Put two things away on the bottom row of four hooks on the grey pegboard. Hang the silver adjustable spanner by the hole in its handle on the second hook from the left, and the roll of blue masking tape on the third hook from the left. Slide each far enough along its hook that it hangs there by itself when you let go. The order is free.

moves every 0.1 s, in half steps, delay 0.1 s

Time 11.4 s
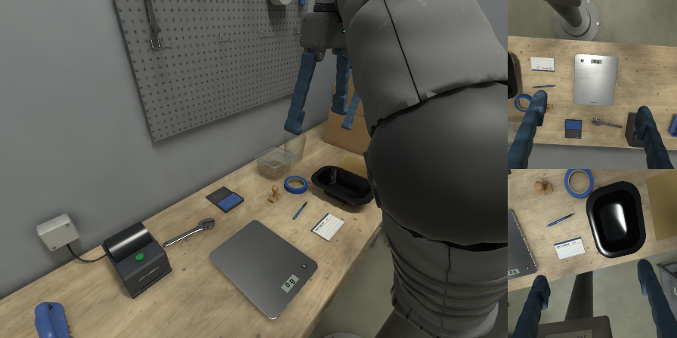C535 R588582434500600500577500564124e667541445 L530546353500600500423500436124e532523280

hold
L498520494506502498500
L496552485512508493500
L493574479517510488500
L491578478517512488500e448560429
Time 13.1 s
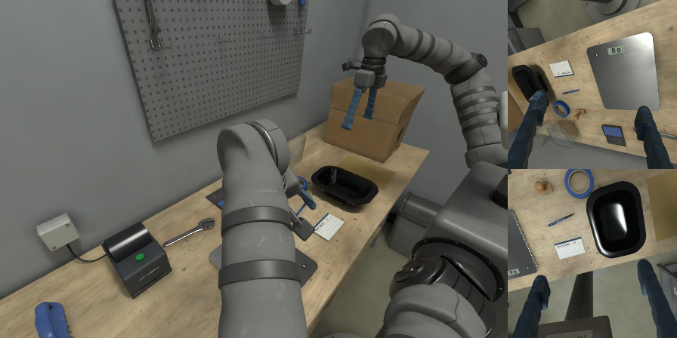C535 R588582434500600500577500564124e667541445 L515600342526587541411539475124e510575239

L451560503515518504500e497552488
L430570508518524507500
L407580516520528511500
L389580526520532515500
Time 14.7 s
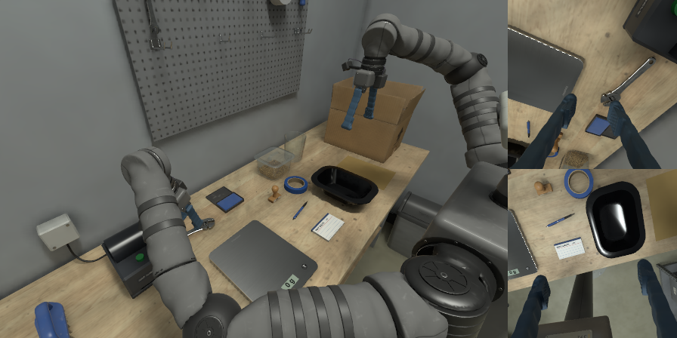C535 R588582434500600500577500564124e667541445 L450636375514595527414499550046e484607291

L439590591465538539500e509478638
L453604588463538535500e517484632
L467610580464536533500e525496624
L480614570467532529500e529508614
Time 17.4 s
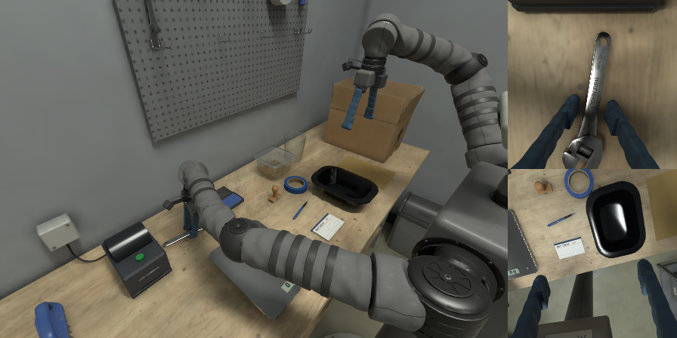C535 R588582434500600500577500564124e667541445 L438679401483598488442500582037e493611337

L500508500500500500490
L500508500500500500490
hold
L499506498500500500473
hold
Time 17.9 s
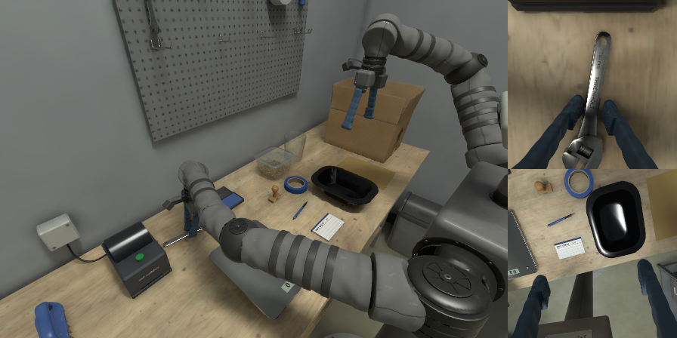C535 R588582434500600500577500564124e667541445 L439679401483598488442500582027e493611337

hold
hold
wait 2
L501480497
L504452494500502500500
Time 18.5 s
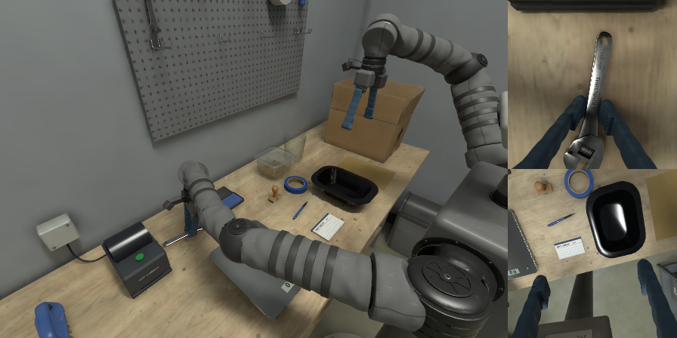C535 R588582434500600500577500564124e667541445 L439679401483598488442500582020e492611337

L507414495501506502500
L511386495503508501500
L514368498503510501500
L520360502505514502500
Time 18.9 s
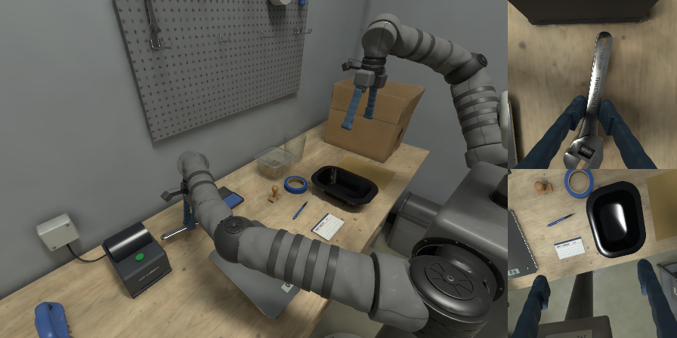C535 R588582434500600500577500564124e667541445 L440666400482598490445498583020e490606333

L529358512506520504500
L537360521509526505500
L545366533509532507500
L552370541511536511500
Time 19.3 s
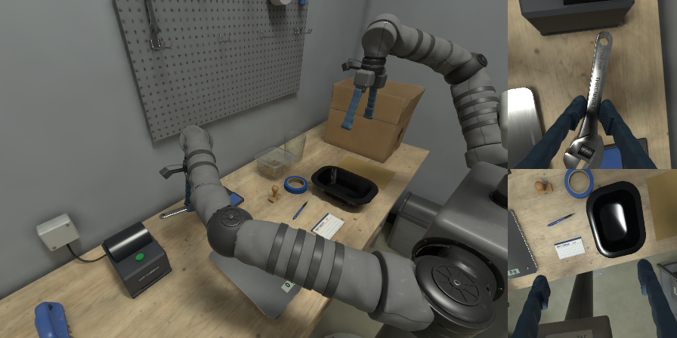C535 R588582434500600500577500564124e667541445 L444644402478598496455494589020e489594328

L558376549510540513500
L563380556511544515500
L565384561510546518500
L568386562511546519500
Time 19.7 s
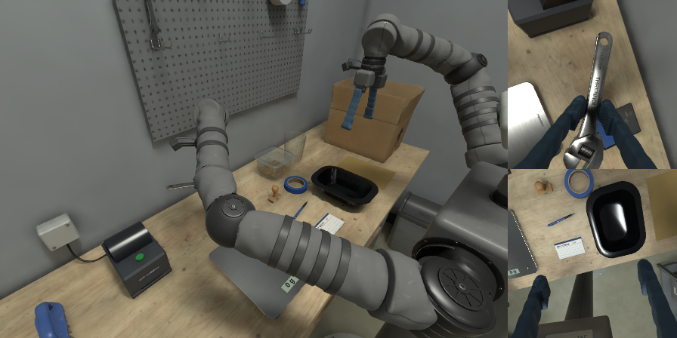C535 R588582434500600500577500564124e667541445 L453624410471596507477486596020e490584327

L569386564509546522500
L569386564509546522500
L569384564508546525500e522456521
L569384564507546525500
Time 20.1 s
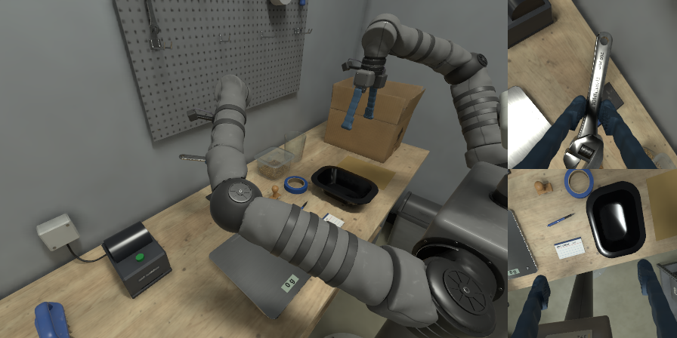C535 R588582434500600500577500564124e667541445 L464606420463591520504480598020e492576328

L568386562507544527500
L568386562506542530500
L568386562504542531500
L569384564503540533500
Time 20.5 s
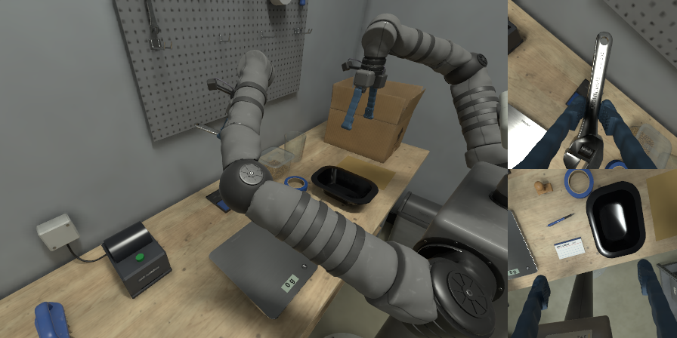C535 R588582434500600500577500564124e667541445 L475588431456584533531479593020e497568332

L569384564503540533500
L569384564504538535500
L568384562502538536500
L568384562501536539500
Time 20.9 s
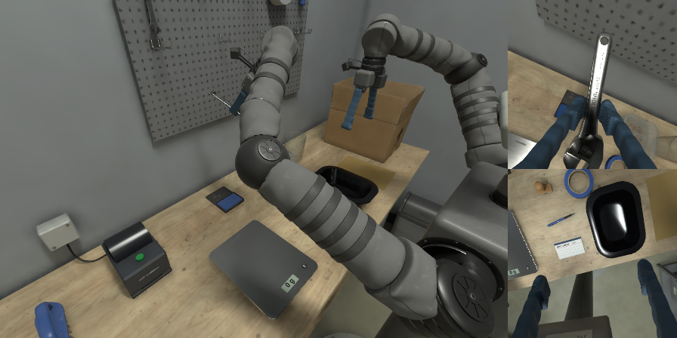C535 R588582434500600500577500564124e667541445 L486569441450574545554486583020e504559338

L566384563502536540500
L561384567502534540500
L539386577501530539500
L515392587501526537500
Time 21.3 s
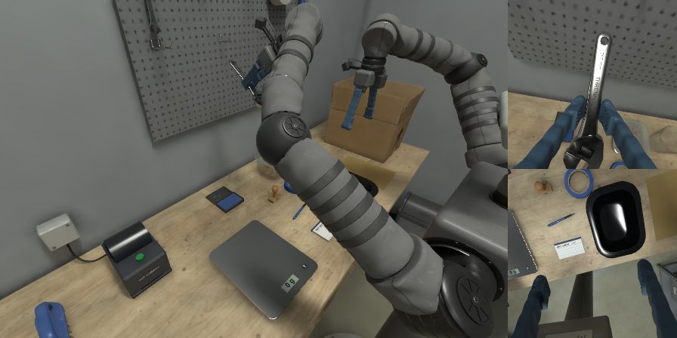C535 R588582434500600500577500564124e667541445 L496551451445563555571500571020e513551343

L485410591501522532500
L460428589500516526500
L450450576501510517500
L449468559502506510500
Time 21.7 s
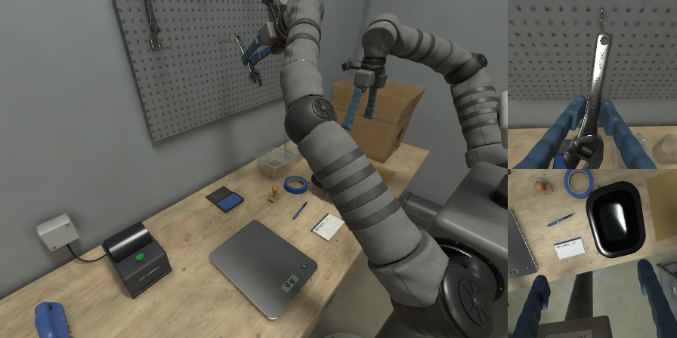C535 R588582434500600500577500564124e667541445 L494536466443554561578512562020e527547354

L466484536
L478494516502500504500
hold
hold
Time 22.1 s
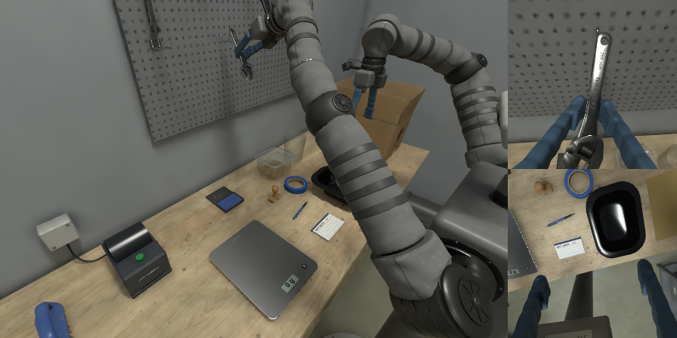C535 R588582434500600500577500564124e667541445 L489534472442552563578515560020e539548364

hold
hold
L498502501502498499500
L497506503504498498500
L495512504
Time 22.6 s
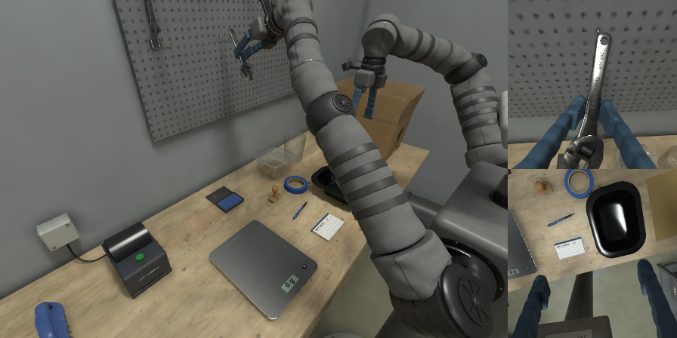C535 R588582434500600500577500564124e667541445 L489534472442552562578514561020e540548364

L495514504502498499500
L495514504
L495512504
L493512505
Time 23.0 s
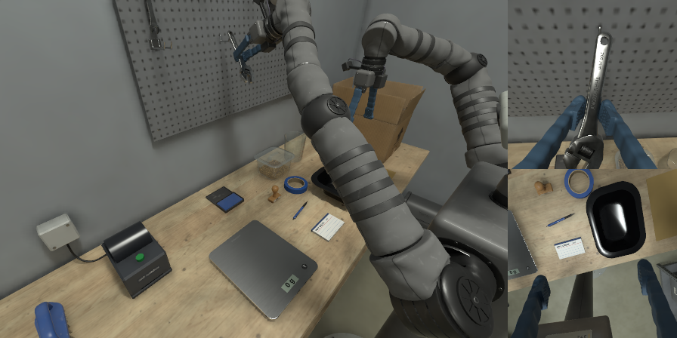C535 R588582434500600500577500564124e667541445 L488536473441551562577513562020e537549363

L493512505
L496512506502498499500
L499514507
L499514509506496498500
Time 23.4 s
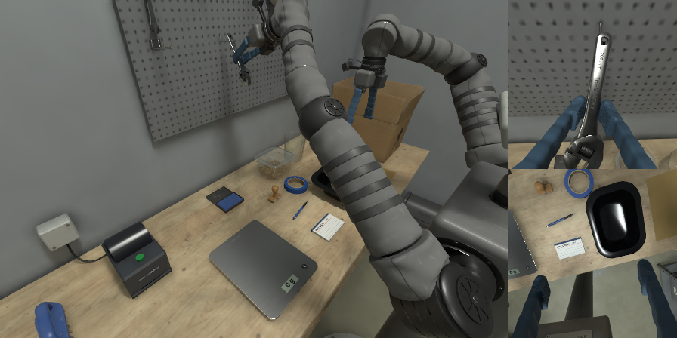C535 R588582434500600500577500564124e667541445 L487538474441551562577513563020e536550364

L500516511508494499500
L497518514514492503500
L493520518522492510500e446516475
L489522520526494515500e438516468
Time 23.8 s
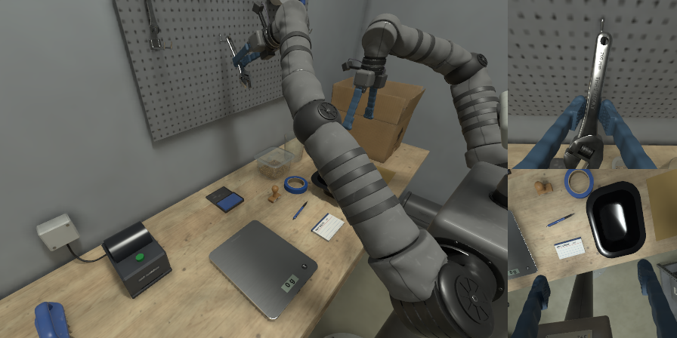C535 R588582434500600500577500564124e667541445 L487541476438548563575510566020e533552363

L486524523529494518500e442514466
L483524527533496521500e451516473
L480524530535496522500e463516481
L479520533536496524500e473518488
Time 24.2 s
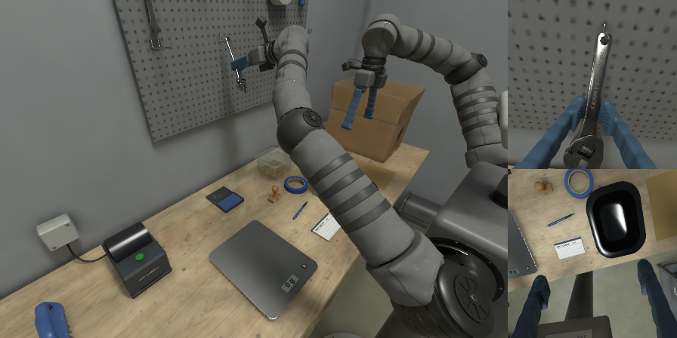C535 R588582434500600500577500564124e667541445 L484544480432529567571506570020e524555359

L477516534534498524500e481518497
L480512530529500522500e491516504
L482508525523500518500e497514508
L485506520520500515500e504508509
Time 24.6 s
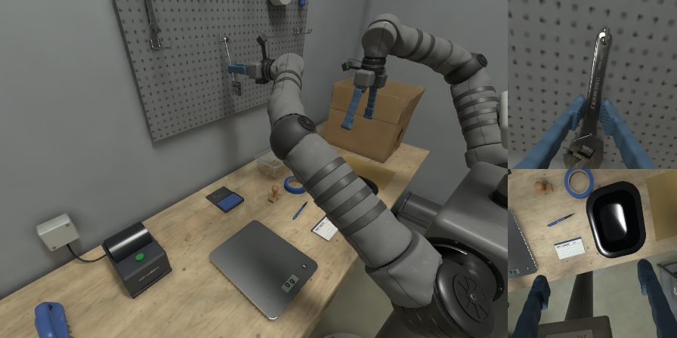C535 R588582434500600500577500564124e667541445 L480547485428508569569502572020e521557358

L486504519518500512500e511502511
L486504519516500513500e519496514
L487502516515500511500e526490515
L487502516515500511500e531488517
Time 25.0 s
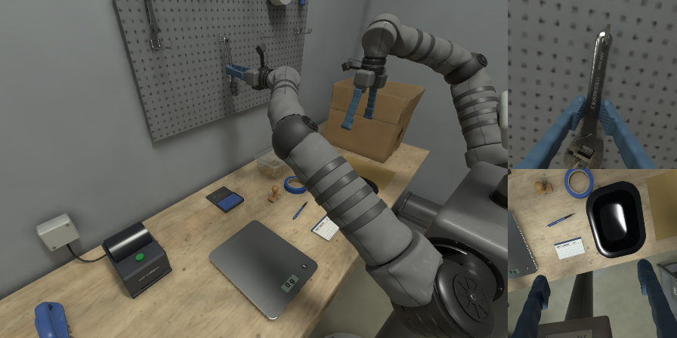C535 R588582434500600500577500564124e667541445 L478548488428495569569500572020e522558359

L487502516515500509500e537488519
L486504517514498512500e541490526
L483504516514500512500e545494529
L489500511511500511500e535496522
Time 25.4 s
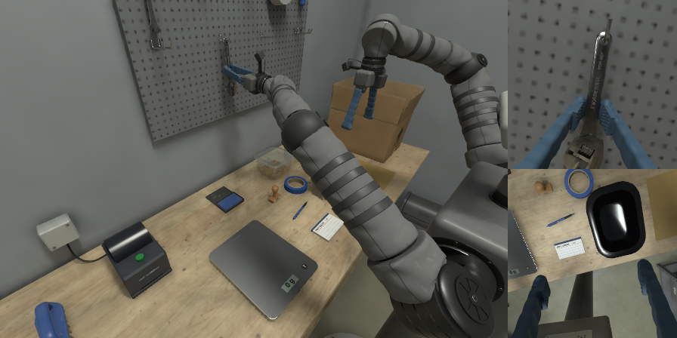C535 R588582434500600500577500564124e667541445 L476549491428486568569498572020e527557363

L493498505
hold
hold
hold
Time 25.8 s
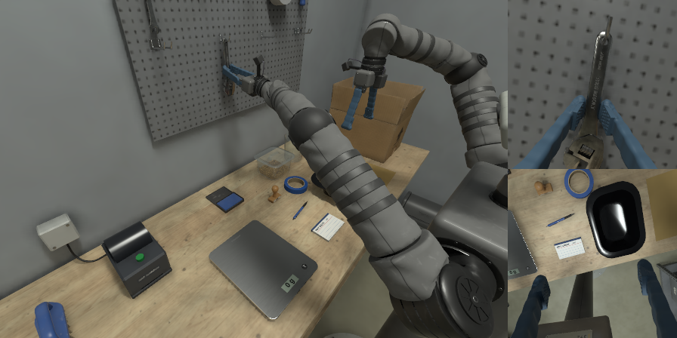C535 R588582434500600500577500564124e667541445 L475549492429481568569498572020e531556365

hold
L499500498500500500530
hold
hold
L500500500
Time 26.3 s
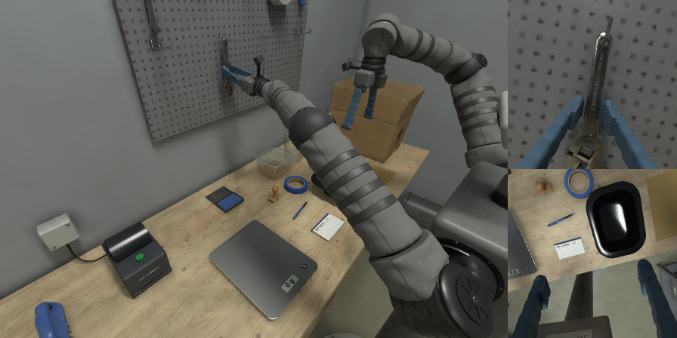C535 R588582434500600500577500564124e667541445 L474549492429480568569498572036e531556365

hold
hold
L509502492497500497500
L527502476492500491500
L543502447485500485540
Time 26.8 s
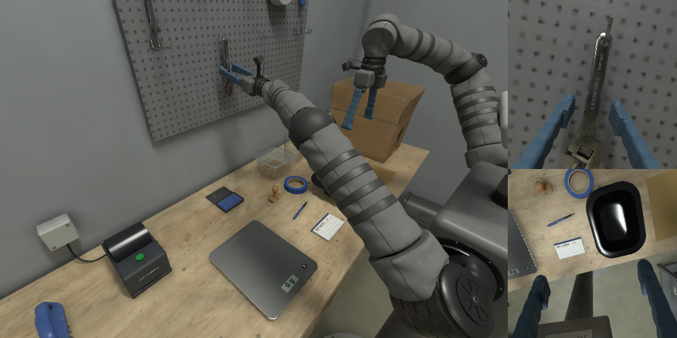C535 R588582434500600500577500564124e667541445 L475549492429481568569498572050e531556365

L554502418481500480540
L546504393478500479540e493400392
L531504374480500478540
L513504362481498480540
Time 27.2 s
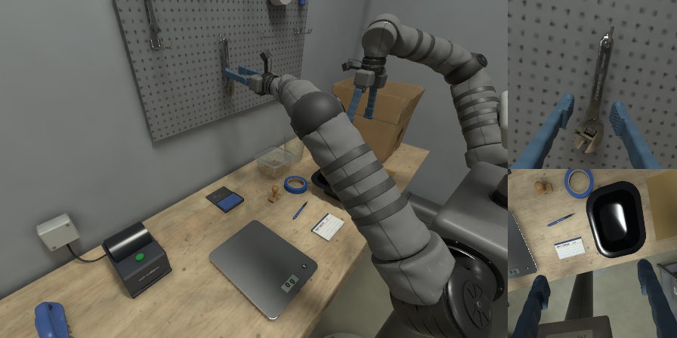C535 R588582434500600500577500564124e667541445 L482549481428493569569498572061e530543353

L499506357483498481537
L495506361484500483500
L494504374485500485500e460474376
L495502402488500488500e465488404
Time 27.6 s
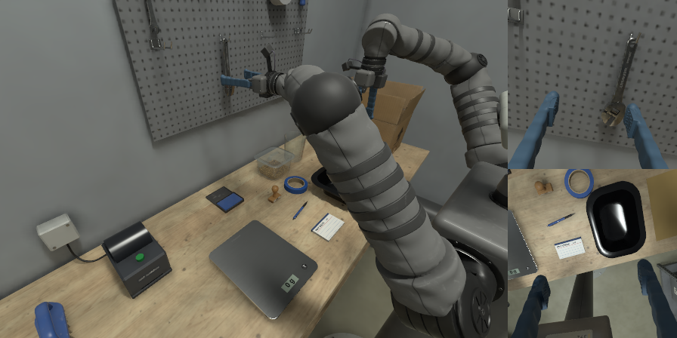C535 R588582434500600500577500564124e667541445 L483550459428507569569498573103e526531332

L496502441
hold
L501502491
hold
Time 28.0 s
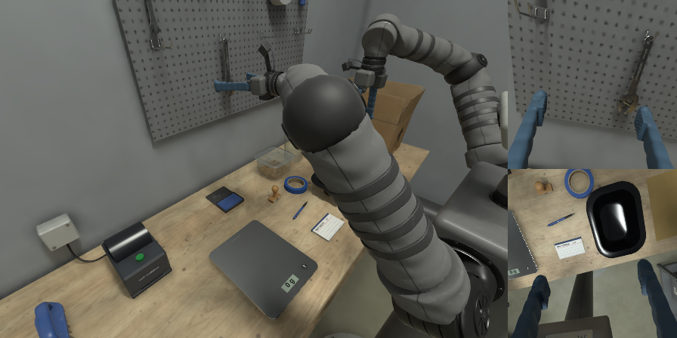C535 R588582434500600500577500564124e667541445 L483550447428514568569498572124e521530319

hold
hold
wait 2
R481520512
R460540528500502500500
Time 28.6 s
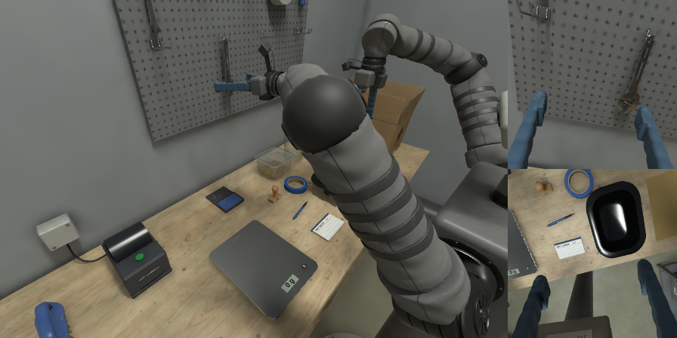C535 R588582434500600500577500564124e667541445 L483550446428514568569498573124e521530319

R436564543500504500500
R424576552
R416584558500504500500
R412588559501504502500
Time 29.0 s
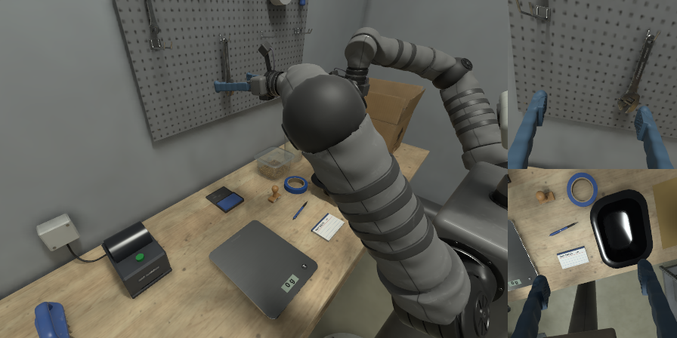C535 R578591440500600500578500563124e660545448 L483550446428514568569498573124e522530319

R410590560501506502500
R410590560501506502460
R411592562501506502460
R413594561501504502460
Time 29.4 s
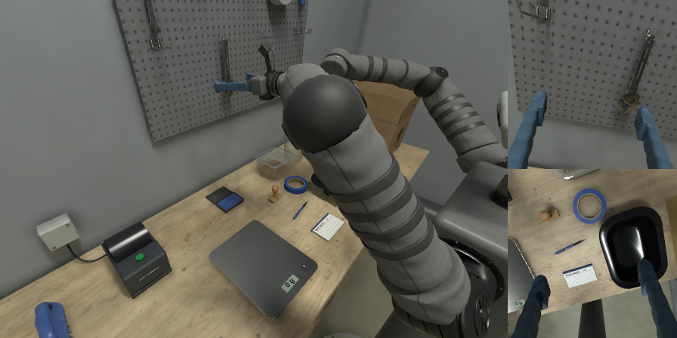C535 R564606450501600499580500560124e647553451 L483550446428514568569498573124e522530319

R418598557503504501500
R423604553503504501460
R431614547503504501460
R441620540501502502473
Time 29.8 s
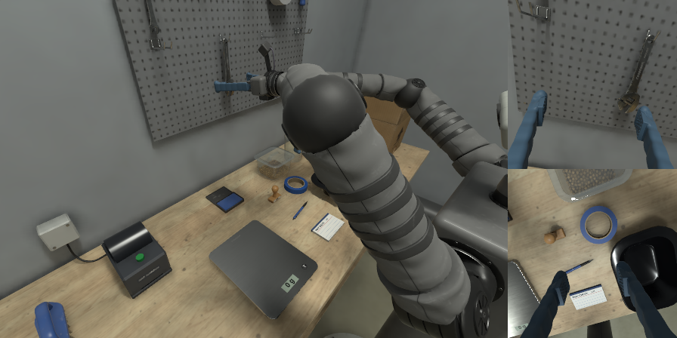C535 R551622459501600499581500558061e634562451 L483550446428514568569498573124e522530319

R453626533501502502500
R463632527
R473636518
R483638512
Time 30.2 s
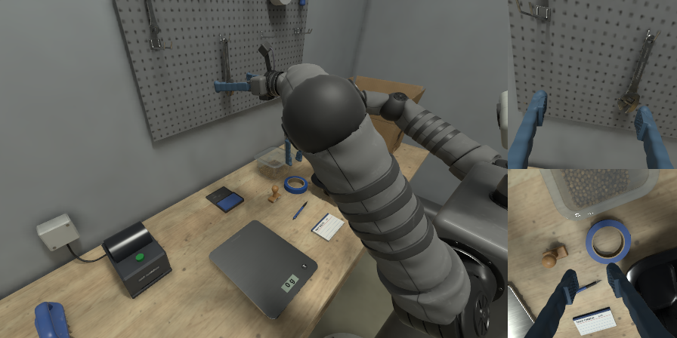C535 R543642464501600499582500558042e626574452 L483550446428514568569498573124e522530319

R490632507
R494622502
R498602501
R500580500
